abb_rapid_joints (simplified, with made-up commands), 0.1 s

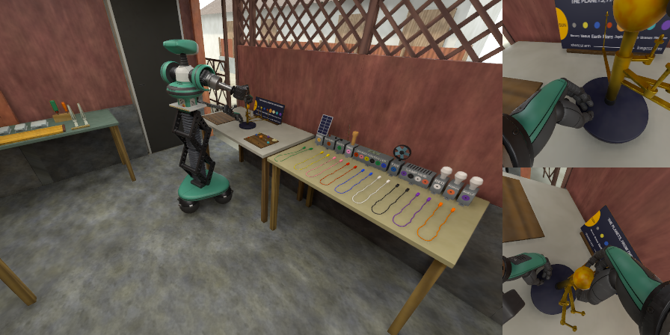R joints 39 66 -52 109 57 -51 21, 480 -255 1011, -1 0 -100, 94 35 -1, 34, tips 14 13 124, 14 79 125, 6 44 64, -10 41 57, -22 41 51. L joints 28 -8 -66 59 -18 -46 105, 453 -198 841, 13 -52 -85, -97 -26 0, 6, tips 15 -36 124, 24 -57 125, 6 -58 125, -10 -41 66, -22 -39 60. Torso joints 412. Base. Camera -1256 -1616 1659, 68 51 -53, 60 -80 -1
T_ROB_R: MoveAbsJ [39.4,66.2,-52.4,108.6,57.2,-51.5,20.9], v10, fine, tool0;
T_ROB_R: g_MoveTo 33.8;
T_ROB_R: Set_thumb [13.5,12.8,124.4];
T_ROB_R: Set_index [14.4,79.1,125.3];
T_ROB_R: Set_middle [6.3,44.2,64.1];
T_ROB_R: Set_ring [-9.9,41.0,57.3];
T_ROB_R: Set_little [-21.8,41.5,51.1];
T_ROB_L: MoveAbsJ [27.9,-8.0,-65.9,58.6,-17.7,-46.0,105.5], v10, fine, tool0;
T_ROB_L: g_MoveTo 6.2;
T_ROB_L: Set_thumb [14.8,-36.2,124.3];
T_ROB_L: Set_index [23.8,-57.3,125.4];
T_ROB_L: Set_middle [6.3,-57.6,125.2];
T_ROB_L: Set_ring [-9.8,-40.7,66.2];
T_ROB_L: Set_little [-21.6,-39.2,59.6];
Set_torso [411.6];
Set_base [0.0,0.0,0.0];

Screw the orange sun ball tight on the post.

T_ROB_R: MoveAbsJ [42.0,64.8,-52.4,99.5,82.1,-50.5,-18.9], v400, fine, tool0;
T_ROB_R: g_MoveTo 33.6;
T_ROB_R: Set_thumb [14.6,13.5,124.4];
T_ROB_R: Set_index [14.5,79.5,125.4];
T_ROB_R: Set_middle [6.3,43.2,71.1];
T_ROB_R: Set_ring [-9.9,40.0,63.3];
T_ROB_R: Set_little [-21.8,40.5,55.1];
T_ROB_L: MoveAbsJ [28.2,-8.9,-65.9,55.7,-17.6,-44.6,106.0], v150, fine, tool0;
T_ROB_L: g_MoveTo 14.6;
T_ROB_L: Set_thumb [15.3,-36.1,125.0];
T_ROB_L: Set_index [24.1,-57.0,126.0];
T_ROB_L: Set_middle [6.5,-74.4,131.6];
T_ROB_L: Set_ring [-9.8,-40.7,66.3];
T_ROB_L: Set_little [-21.2,-39.2,60.1];
Set_base [-0.2,0.1,0.0];
